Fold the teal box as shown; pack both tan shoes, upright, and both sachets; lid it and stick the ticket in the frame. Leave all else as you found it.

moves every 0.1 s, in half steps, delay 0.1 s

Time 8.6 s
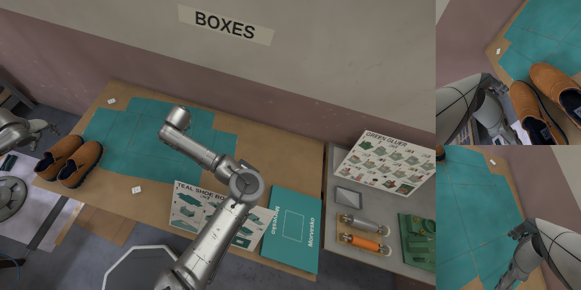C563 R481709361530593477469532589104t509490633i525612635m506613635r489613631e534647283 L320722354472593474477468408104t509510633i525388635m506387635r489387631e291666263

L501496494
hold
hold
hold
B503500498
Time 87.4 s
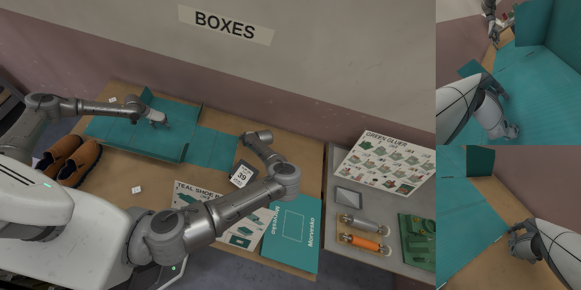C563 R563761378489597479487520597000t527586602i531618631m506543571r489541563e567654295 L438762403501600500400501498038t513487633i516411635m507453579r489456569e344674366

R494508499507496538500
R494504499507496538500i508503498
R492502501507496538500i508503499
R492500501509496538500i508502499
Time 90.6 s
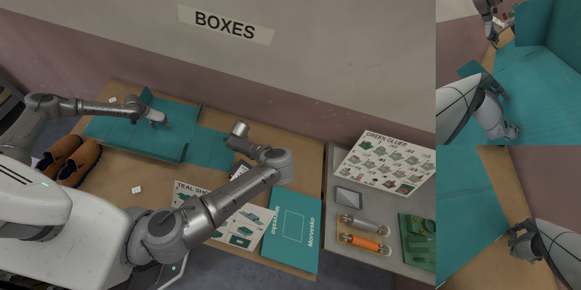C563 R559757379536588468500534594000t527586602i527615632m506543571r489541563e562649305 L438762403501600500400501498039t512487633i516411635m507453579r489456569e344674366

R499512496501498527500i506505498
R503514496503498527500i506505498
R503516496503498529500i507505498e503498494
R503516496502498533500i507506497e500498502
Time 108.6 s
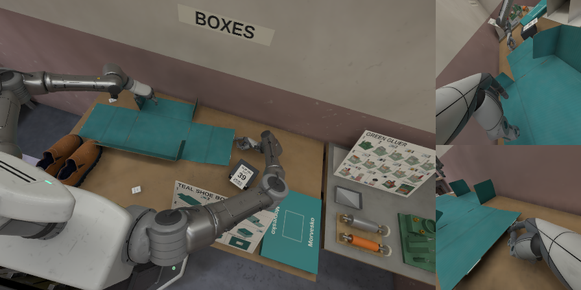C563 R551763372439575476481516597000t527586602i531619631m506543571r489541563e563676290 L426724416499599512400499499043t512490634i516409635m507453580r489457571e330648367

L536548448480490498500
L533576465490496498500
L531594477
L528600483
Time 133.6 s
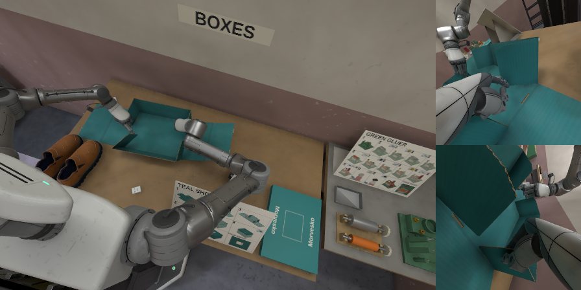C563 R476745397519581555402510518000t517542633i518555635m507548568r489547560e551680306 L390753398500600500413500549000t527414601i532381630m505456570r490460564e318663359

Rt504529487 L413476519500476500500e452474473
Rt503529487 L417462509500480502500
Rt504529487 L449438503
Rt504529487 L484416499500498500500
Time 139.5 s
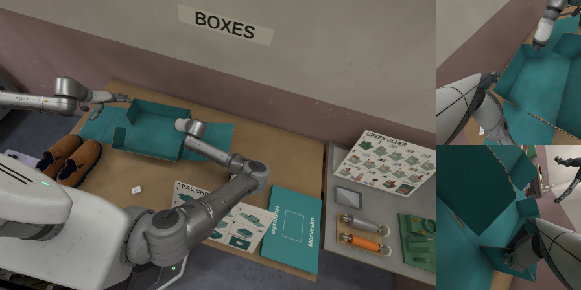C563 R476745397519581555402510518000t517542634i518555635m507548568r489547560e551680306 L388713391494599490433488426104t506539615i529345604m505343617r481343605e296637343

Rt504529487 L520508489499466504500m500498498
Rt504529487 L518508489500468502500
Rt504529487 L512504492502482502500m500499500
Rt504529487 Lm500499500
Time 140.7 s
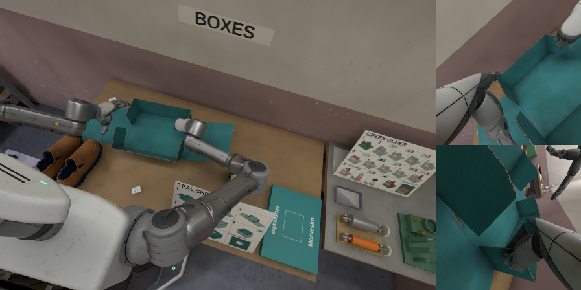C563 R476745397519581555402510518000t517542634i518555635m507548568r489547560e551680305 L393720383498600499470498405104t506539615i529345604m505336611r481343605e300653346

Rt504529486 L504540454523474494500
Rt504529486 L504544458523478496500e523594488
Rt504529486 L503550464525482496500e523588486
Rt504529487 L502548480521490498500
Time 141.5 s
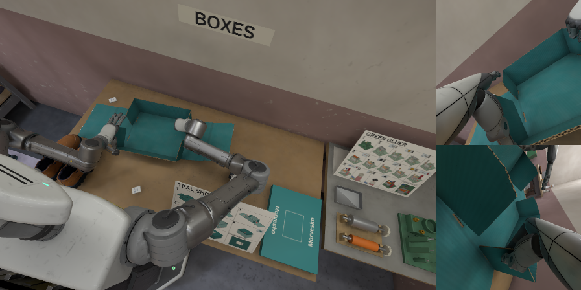C563 R476745397519581555402510518000t517542634i518555635m507548568r489547560e551680306 L395737373501596527494527404104t506539615i529345604m505334610r481344605e305682341

Rt504529486 L509502540492500501500e508476522
Rt504529486 L507502538492500501500
Rt504529486 L506502536494498501500
Rt504529487 L504502533494498499500
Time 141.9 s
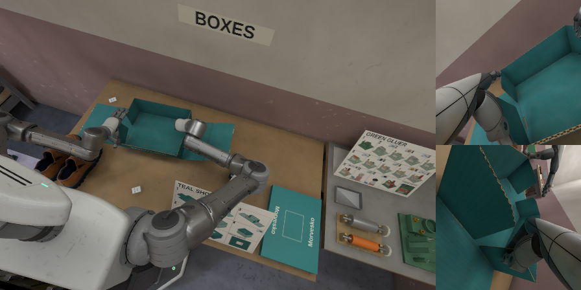C563 R476745397519581555402510518000t517542633i518555635m507548568r489547560e551680306 L396736381501599517493517402104t506539615i529345604m505334610r481344605e307675345

Rt504529487 L505502529494500499500
Rt504529487 L506500525492500501500
Rt504529487 L504500521492500501500
Rt504529486
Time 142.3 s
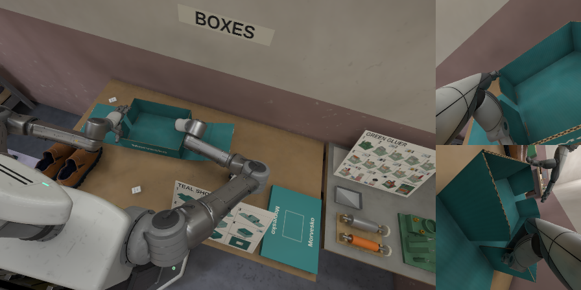C563 R476745397519581555402510518000t517542634i518555635m507548568r489547560e551680306 L397736387501600509493509401104t506539615i529345604m505334610r481344605e308672348

Rt504529486 L502498502500498500500
Rt504529486
Rt504529487
Rt504529487
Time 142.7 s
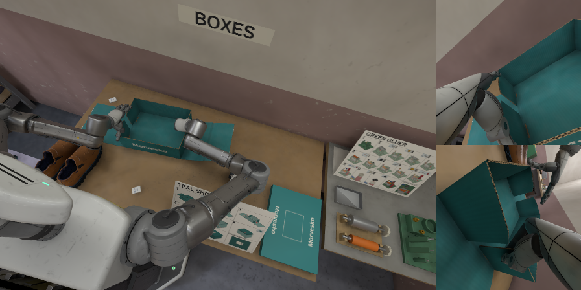C563 R477745397519581555402510518000t517542633i518555635m507548568r489547560e551680306 L398736388500600507494507400104t506539615i529345604m505334610r481344605e309671349

Rt504529487 L500504500496500501500
Rt504529487 L500506500491500502500
Rt504529486 L502506500489500502500
Rt504529486 L502506500490500500500
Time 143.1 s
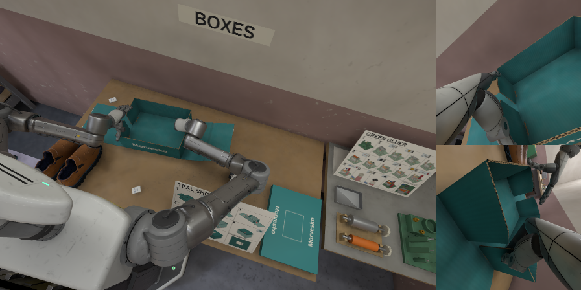C563 R476745397519581555402510518000t517542634i518555635m507548568r489547560e551680306 L397737388499600502494502400104t506539615i529345604m505334610r481344605e309671349

Rt504529486 L500506500492500501500
Rt504529487 L500506500493500503500
Rt504529487 L500506498493500503500e506492509
Rt504529487 L500508498494500501500m500502502
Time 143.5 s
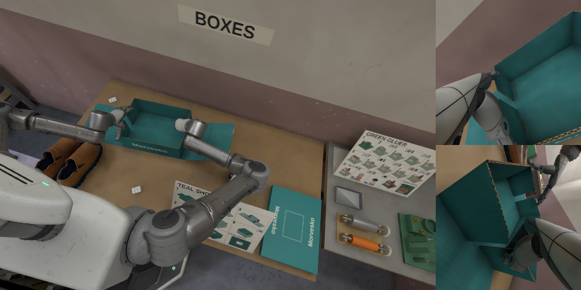C563 R477745397519581555402510518000t517542634i518555635m507548568r489547560e551680306 L398738388498600496494496400104t506539615i529345604m505333608r481344605e310670351

Rt504529487 L500508500494500501500m500505505
Rt504529486 Lm500508509
Rt504529486 Lm501507508
Rt504529486 Lm501505506
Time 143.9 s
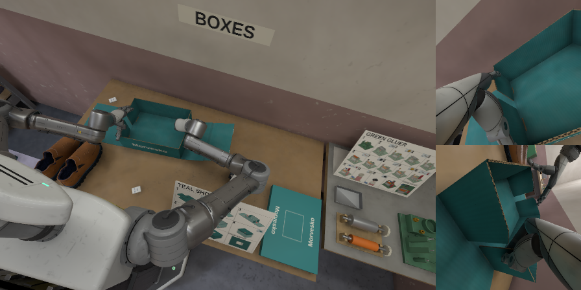C563 R477745397519581555402510518000t517542634i518555635m507548568r489547560e551681306 L398738388498600496494495400104t506539615i529345604m504332607r481344605e310669351

Rt504529487
Rt504529487 L500508498492500501500
Rt504529487 L500510498
Rt504529487 L500510500492500501500
Rt504529486
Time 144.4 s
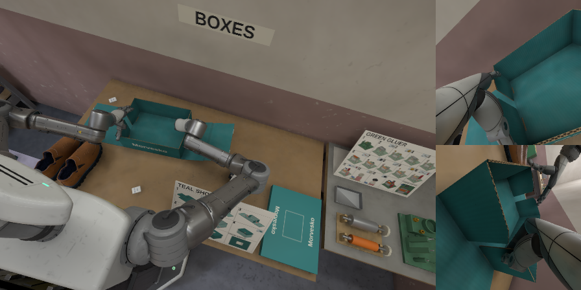C563 R477745397519581555402510518000t517542634i518555635m507548568r489547560e551681306 L398738388498600495494495400104t506539615i529345604m504331606r481344605e310669351

Rt504529486
Rt504529486
Rt503523491i505477489
R500508498t501508498i502492497
R500504498t500499500i500501500
L498508498
Rt500499500
R500500498i500500499
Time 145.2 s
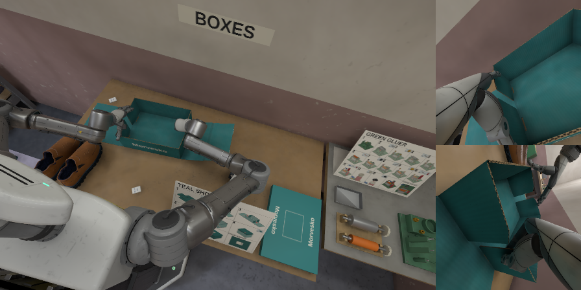C563 R477745397519582555402510518000t517540634i518557636m507548568r489547560e551680306 L398738388498600495494495400104t506539615i529345604m505331606r481344605e310669351

R502496498t500498500i500502500
Rt499494499i499509499m500500502r500499503
Rt498490500i498515499m500500505r500497506
R498498500t499492500i499511500m500499505r500497507
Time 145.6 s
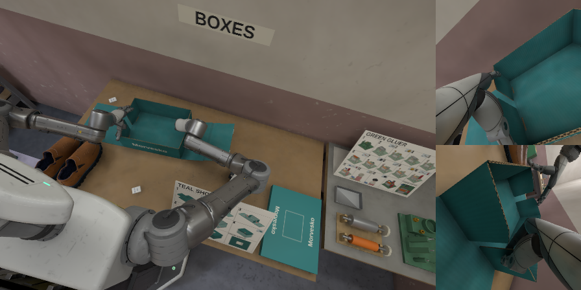C563 R477745397519582555402510518000t516538634i518559635m507548568r489547561e551680306 L398738388498600495494495400104t506539615i529345604m504331606r481344605e310669351

Rt499496501i499506501m500499509r500498507
Rt500500501r500499505
Rt500502500m499501507
Rm499500504r500500502
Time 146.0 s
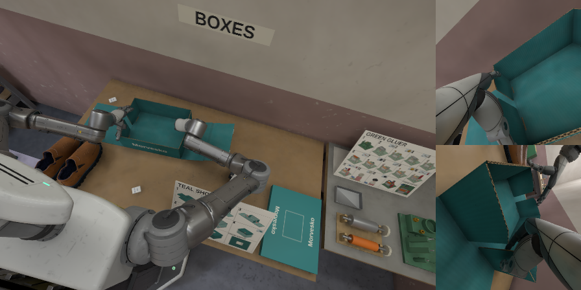C563 R477745397519582555402510518013t515530635i516570636m507547578r489543570e551680306 L398738388498600495494495400104t506539615i529345604m504331605r481344605e310669351

Rm500500502
hold
R498498500
hold
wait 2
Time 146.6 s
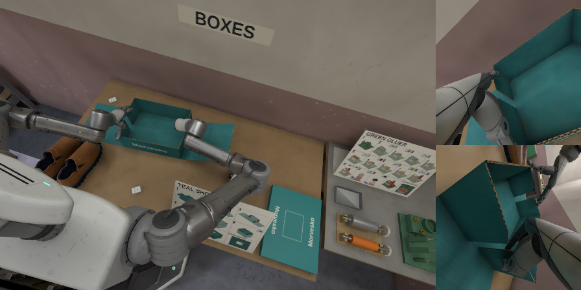C563 R477745397519582555402510518011t516532634i516570636m507547580r489543571e551680306 L398738388498600495494495400104t506539615i529345604m504331605r481344605e310669351

R500466500
R500432500
R502420500
R502424498
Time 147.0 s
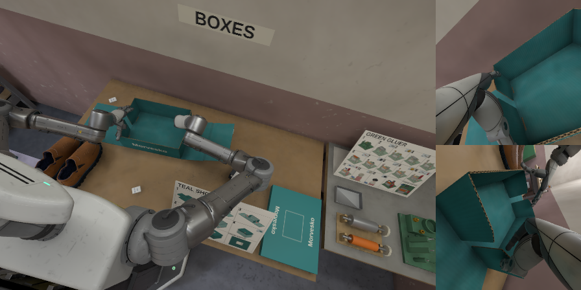C563 R477735397519581555402510518011t516532634i516570636m507547580r489543571e553675307 L398738388498600495494495400104t506539615i529345604m504331605r481344605e310669351

R513428494495504503500
R528436491493508505500
R541450487488514510500
R552466483481520515500
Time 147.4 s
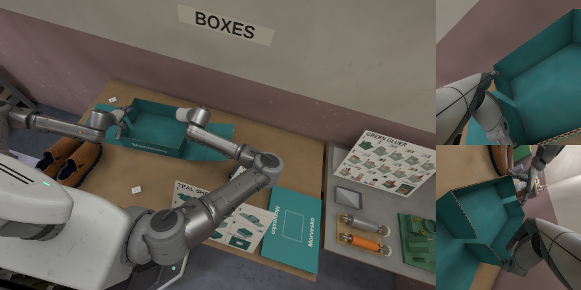C563 R481721395519584551403508522011t516532634i516570636m507547580r489543571e557664307 L398738388498600495494495400104t506539615i529345604m504331605r481344605e310669351

R562476481477524516500
R567482480477526516500
R569484478477526516500
R569484478479524516500
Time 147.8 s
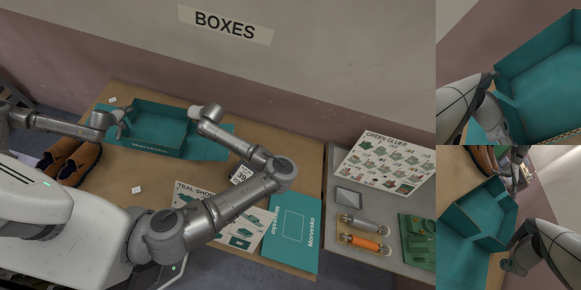C563 R495716391515593533408501539011t516532634i516570636m507547580r489543571e564655300 L398738388498600495494495400104t506539615i529345604m504331605r481344605e310669351

R569484480479524516500
R569484478477526516500
R569484478477526516500
R569484478477524516500
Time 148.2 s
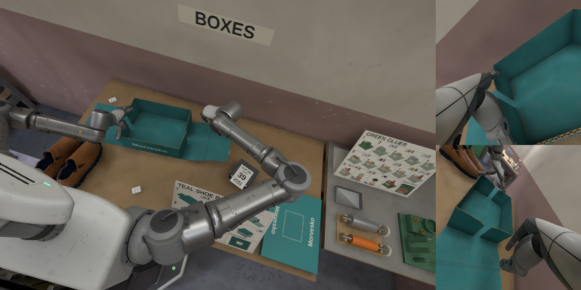C563 R510713385508599515417498556011t516532634i516570636m507547580r489543571e569648291 L398738388498600495494495400104t506539615i529345604m504331605r481344605e310669351

R569486478477524516500
R569484478477526516500e511474476
R571486478477526516500e508478479
R564486481479522514500e505488485
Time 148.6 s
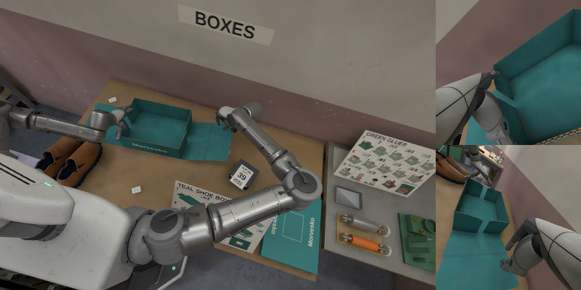C563 R525710380496600498430499571011t516532634i516570636m507547580r489543571e572642284 L398738388498600495494495400104t506539615i529345604m504331605r481344605e310669351

R539492487486514508500
hold
hold
hold
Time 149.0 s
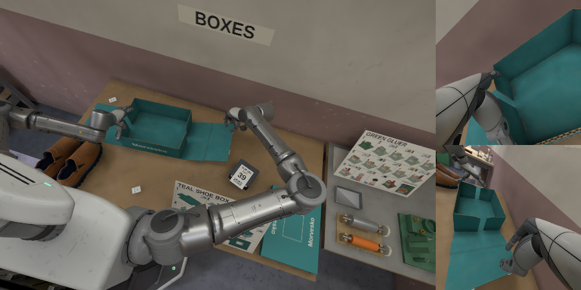C563 R532709377490599490436501577011t516532634i516570636m507547580r489543571e573640281 L398738388498600495494495400104t506539615i529345604m504331605r481344605e310669351

hold
hold
Rt501507500i499512501m500499505r500500501
Rt506532494i498543496m498510532r500499517
Rt511555482i507569482m495555555r496527551
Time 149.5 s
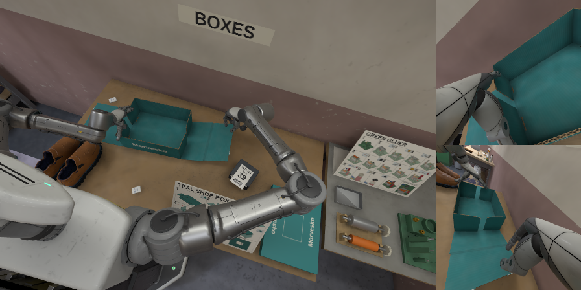C563 R532709377490599490436501577010t516535634i516576636m507547584r489543572e573640281 L398738388498600495494495400104t506539615i529345604m504331605r481344605e310669351

Rt513562470i510565474m496603535r493582552
Rt510546470m499602502r492606521
Rt505523482i507516487m502562480r496584488
Rt501504496i504507493
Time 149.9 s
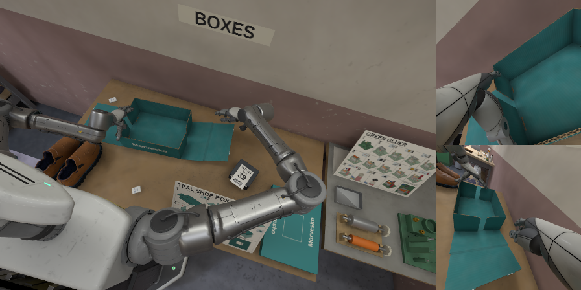C563 R532709377490599490436501577032t529600606i525648612m503650625r482632625e573640281 L398738388498600495494495400104t506539615i529345604m504331605r481344605e310669351

Rt499497503i504500500m501499500r500510491
Rt499496502i503487511m501447520r501476514
Rt498490500i503480516m501397497r505417513
Rt498488498i502477516m501397454r507391472
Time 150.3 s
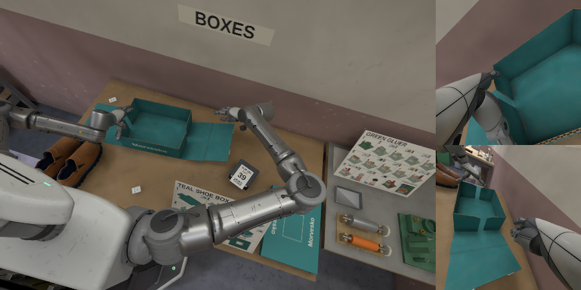C563 R532709377490599490436501577021t529600605i530644616m505629633r482638620e573640281 L398738388498600495494495400104t506539615i529345604m504331605r481344605e310669351

Rt498489498i502484510m501437437r506420437
Rt499492499i501490505m501483457
Rt499495501i500492504m500498486
Rt500497500m500500496r500501493
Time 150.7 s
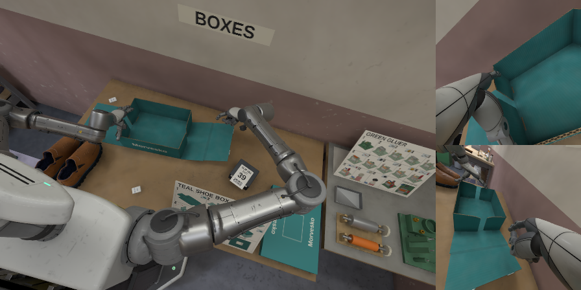C563 R532709377490599490436501577000t528587602i532623629m506542576r489541566e573640281 L398738388498600495494495400104t506539615i529345604m504331605r481344605e310669351

R505500497500502500500t500499499i499496502
R529504487494514501500t500499500m500500497
R555510476489528502500t500499500
R569514470487534504500
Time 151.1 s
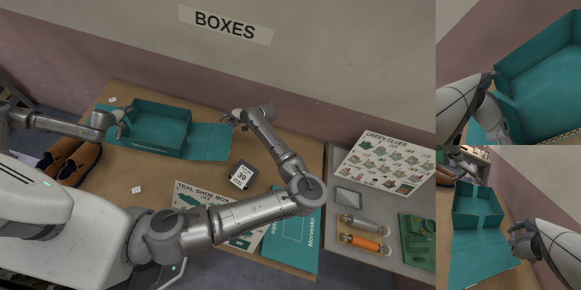C563 R538710375488598487445504583000t527586602i531619631m505543574r489541564e575639277 L398738388498600495494495400104t506539615i529345604m504331605r481344605e310669351

R571516470485536503500m501500497
R566518473486534501500
R557526476487532502500
R549542478491526506500m500500497e502508490
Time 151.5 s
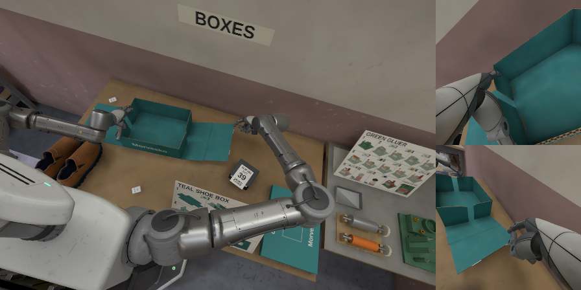C563 R552714369482597481465512593000t527586602i531619631m506543573r489541564e576637272 L398738388498600495494495400104t506539615i529345604m504331605r481344605e310669351

R538562483494518513500e502526502
R524582490499510518500e498548512
R509596496503502519500
R500600498505500519500m500500497
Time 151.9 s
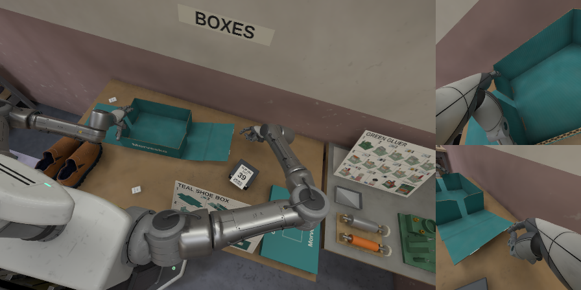C563 R559729366469593481475512596000t527586602i531619631m505543572r489541564e576643272 L398738388498600495494495400104t506539615i529345604m504331605r481344605e310669351

R494596499507500520500
R479584502505500519500
R460566507503500517500m501500498
R443548510503502515500
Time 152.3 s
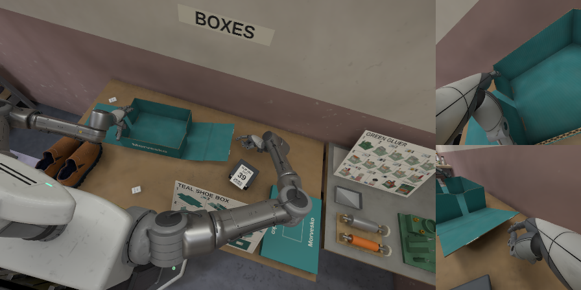C563 R555749366455588483473505596000t527585602i531619631m505543571r489541564e573661276 L398738388498600495494495400104t506539615i529345604m504331605r481344605e310669351

R435526512504502513500e486530512
R448478509502500509500e499492506
R464436506503500505500e511464494
R471428505504498503500e512464490
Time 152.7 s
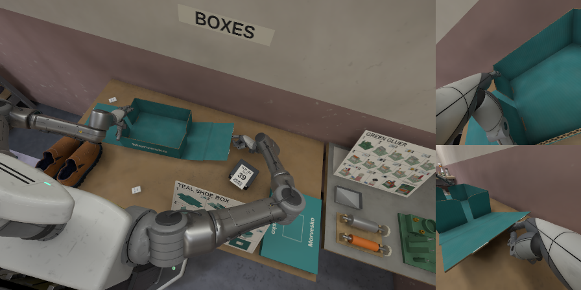C563 R544750369448584485473500596000t527585602i531619631m506543570r489541564e571666278 L398738388498600495494495400104t506539615i529345604m504331605r481344605e310669351

R473438505506494501500e509468498
R473446505506492501500e506472501
R470446507508494499500e505480495
R466448508508492499500e503484496
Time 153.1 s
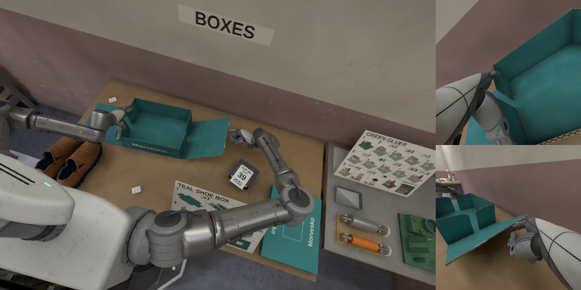C563 R538736370448584487469496595000t527585602i531619631m506543570r489541564e573658276 L398738388498600495494494400104t506539615i529345604m504331605r481344605e310669351

R460450509511490498500e502482502
R455452510511488498500e501482504
R455452510511488498500i501500500e501482508
R460460509511488496500
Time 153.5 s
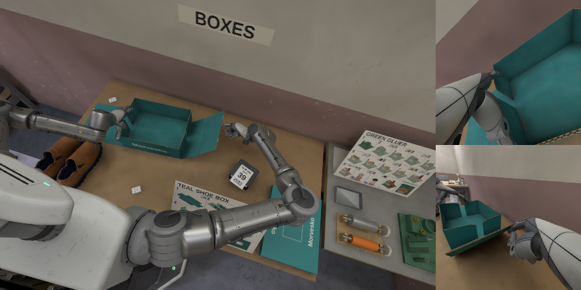C563 R529726372450586490462489592000t527585602i531619631m506543570r489541564e574653275 L398738388498600495494495400104t506539615i529345604m504331605r481344605e310669351

R462468509513488494500
R462470509513486494500
R462470509511486494500
R459474511511484494500
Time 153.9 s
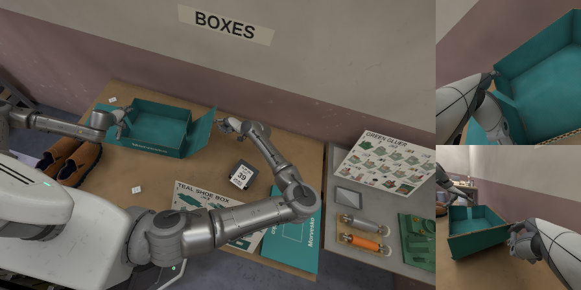C563 R520718375456590493452483586000t527585602i531618631m506543570r489541564e574650277 L398738388498600495494494400104t506539615i529345604m504331605r481344605e310669351

R457478512513484494500
R457478514513484494500i501501499
R455478512513482494500
R453482514513482494500e490500531
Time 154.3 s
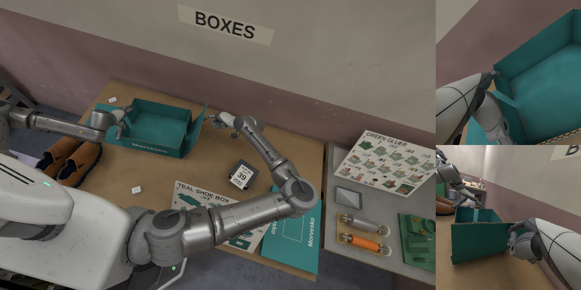C563 R511714378461592497440477577000t527585602i531618631m506543570r489541564e573651281 L398738388498600495494494400104t506539615i529345604m504331605r481344605e310669351

R453484514511484494500
R451484513509484494500
R451486513509482494500
R455490514510482492500
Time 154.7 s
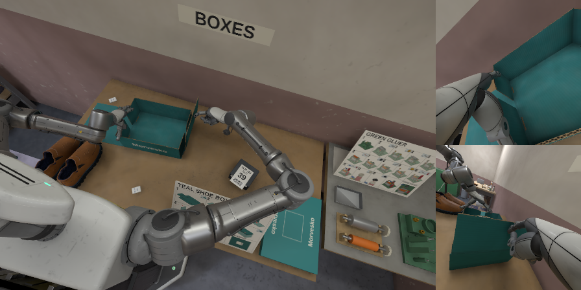C563 R501711381466594500430474566000t527585602i531618631m506543570r489541564e570651288 L398738388498600495494494400104t506539615i529345604m504331605r481344605e310669351

R457494514509482494500
R457494514509482494500
R457496514509484494500i500500501
R461500513507484493500
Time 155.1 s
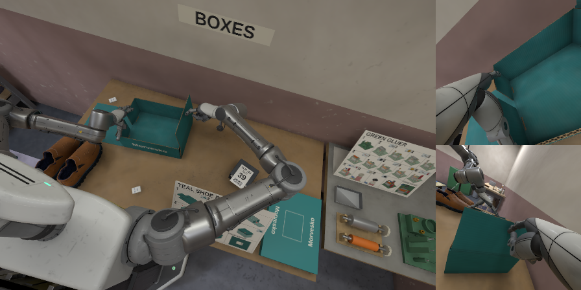C563 R493710384470595502421474556000t527585602i531619631m506543570r489541564e568652294 L398738388498600495494495400104t506539615i529345604m504331605r481344605e310669351

R465504512505482493500
R465506512505482493500i500501500e476506540
R463508514507482493500i500502499
R458516517507478493500i501502499
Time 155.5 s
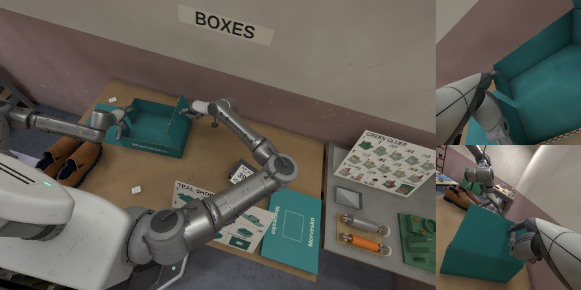C563 R486711387475597502413476544000t527585602i531618632m506543570r489541564e563654301 L398738388498600495494495400104t506539615i529345604m504331605r481344605e310669351

R454528518507472493500
R458536519508470491500
R465538516506474491500i501502499
R478526508503484494500i501501499
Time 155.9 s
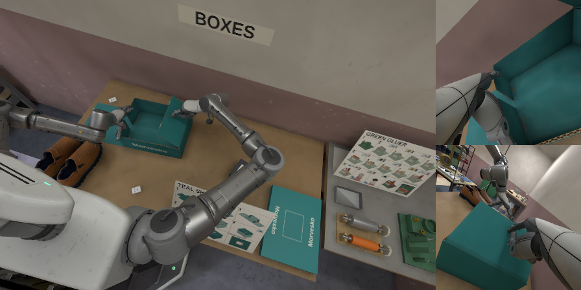C563 R477719392480598503404479521000t527585602i531620631m506543570r489541564e554661313 L398738388498600495494495400104t506539615i529345604m504331605r481344605e310669351

hold
Ri501499500
R500500498500500498500
R498500500i501498500
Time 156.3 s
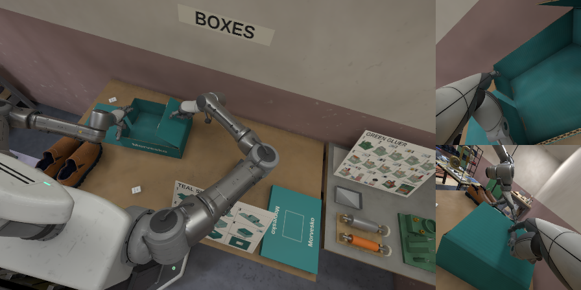C563 R476720392480598503404480519000t527585602i531621630m506543570r489541564e552662314 L398738388498600495494495400104t506539615i529345604m504331605r481344605e310669351

Ri500498501
Rt498493508i499497502m500499503r500499501
Rt493473524i497496503m500498521r500496515
Rt486432534i495492504m500527555r499510548
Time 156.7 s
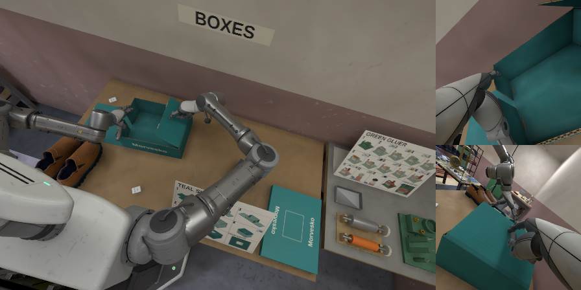C563 R476720392480598503404480519000t526583606i531620631m506542572r489540564e552661314 L398738388498600495494495400104t506539615i529345604m504331605r481344605e310669351

Rt485419525i495492504m501562561r499549565
Ri496495503m501562543r499568552
Rt494461496m501547512r501563521
Ri498498501m500521500
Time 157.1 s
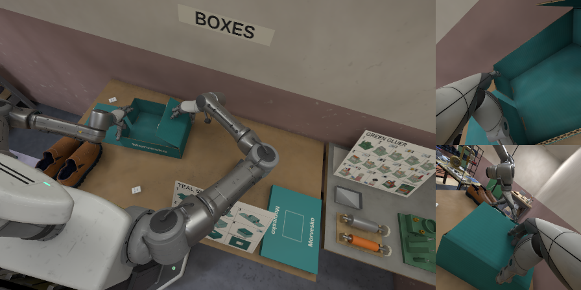C563 R476720392480598503404480518088t510502636i526614634m506598636r488591633e552662314 L398738388498600495494494400104t506539615i529345604m504331605r481344605e310669351

Ri498499500r501514498
Rm500507500r500505499
Rt500499500i500501500m500506500
R495502495502500502500m500506500
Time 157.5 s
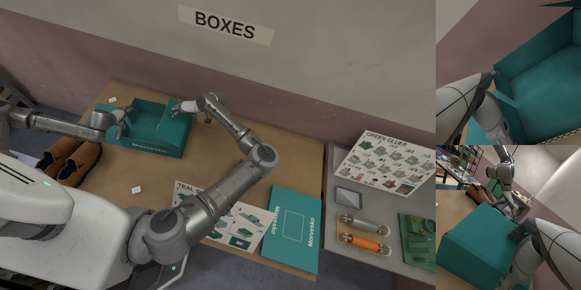C563 R476720392481598503404480519104t509490633i524612635m506611636r489613632e552661314 L398738388498600495494494400104t506539615i529345604m504331605r481344605e310669351

R484514485503500517500
R476528475505500527500m501505499
R477538484505500527500e494560479
R480540496504500523500m501502500e483554491
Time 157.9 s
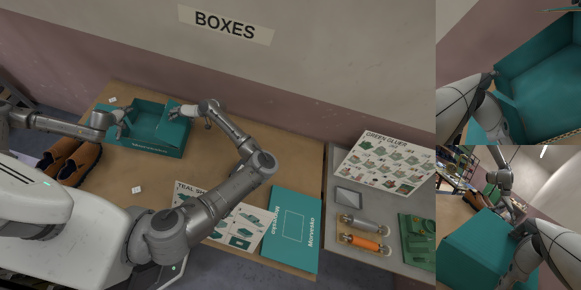C563 R472723389467594506407467518104t509490633i525612635m506615635r489613632e553668310 L398738388498600495494495400104t506539615i529345604m504331605r481344605e310669351

R481536503502500511500
R481532503500500498500m500499500
R481526503498500487500m500498500
R481522503496500479500
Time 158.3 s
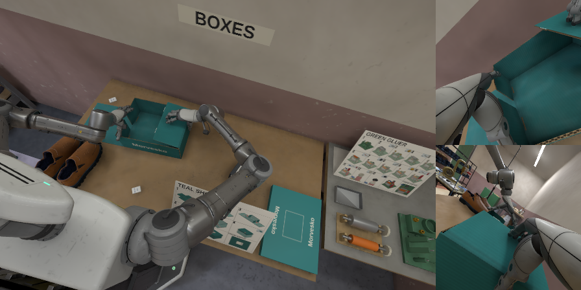C563 R468731390462592507409461518104t509490633i525612635m507615635r489613632e551676309 L398738388498600495494495400104t506539615i529345604m504331605r481344605e310669351

R484518501495500473500m500498501
R486516501495500473500
R492508501497500483500m500498501
hold
